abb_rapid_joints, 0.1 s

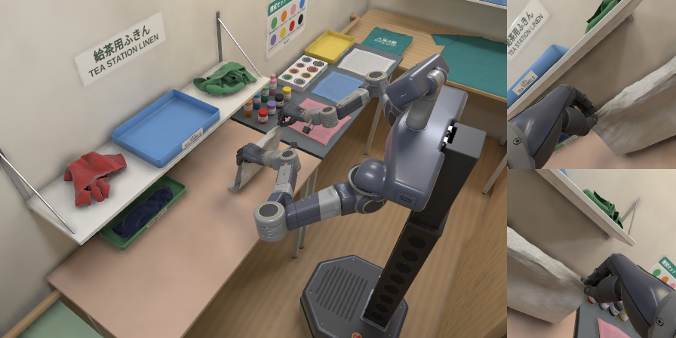R joints 49 79 -101 116 6 -72 88, 558 -155 197, 53 -3 -85, 85 -5 53, 0, tips 15 39 125, 21 50 126, 4 50 125, -13 47 122, -28 49 109. L joints 43 83 -102 112 8 -66 90, 572 116 194, 52 -3 -85, -85 5 -52, 0, tips 16 -44 122, 20 -59 125, 4 -56 125, -12 -52 121, -28 -53 110. Torso joints 611. Base. Camera -21 1040 1279, 36 -60 -72, -86 -52 0
T_ROB_R: MoveAbsJ [48.6,79.2,-101.0,116.1,5.8,-71.8,88.3], vmax, fine, tool0;
T_ROB_R: g_MoveTo 0.0;
T_ROB_R: Set_thumb [14.8,38.8,125.1];
T_ROB_R: Set_index [21.3,50.5,125.7];
T_ROB_R: Set_middle [4.1,50.1,125.2];
T_ROB_R: Set_ring [-12.7,47.3,121.6];
T_ROB_R: Set_little [-28.1,48.8,109.4];
T_ROB_L: MoveAbsJ [43.3,82.9,-102.2,112.0,8.4,-65.8,89.7], vmax, fine, tool0;
T_ROB_L: g_MoveTo 0.0;
T_ROB_L: Set_thumb [16.4,-44.4,121.6];
T_ROB_L: Set_index [19.5,-59.2,125.5];
T_ROB_L: Set_middle [3.7,-56.4,124.7];
T_ROB_L: Set_ring [-12.5,-51.6,121.5];
T_ROB_L: Set_little [-27.8,-53.4,109.6];
Set_torso [611.0];
Set_base [0.0,0.0,0.0];

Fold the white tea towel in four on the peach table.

T_ROB_R: MoveAbsJ [49.4,78.9,-102.2,118.2,7.8,-73.2,88.4], vmax, fine, tool0;
T_ROB_R: Set_thumb [18.6,68.3,112.3];
T_ROB_R: Set_index [19.3,34.3,118.9];
T_ROB_R: Set_middle [4.6,43.8,121.8];
T_ROB_R: Set_ring [-12.7,47.8,121.6];
T_ROB_R: Set_little [-27.9,49.6,109.3];
T_ROB_L: MoveAbsJ [43.9,82.5,-103.8,114.3,9.3,-67.5,90.0], vmax, fine, tool0;
T_ROB_L: Set_thumb [17.8,-60.4,114.5];
T_ROB_L: Set_index [20.0,-44.7,120.0];
T_ROB_L: Set_middle [4.3,-50.9,122.1];
T_ROB_L: Set_little [-27.7,-54.2,109.6];
Set_torso [610.0];
Set_base [0.1,0.2,0.0];
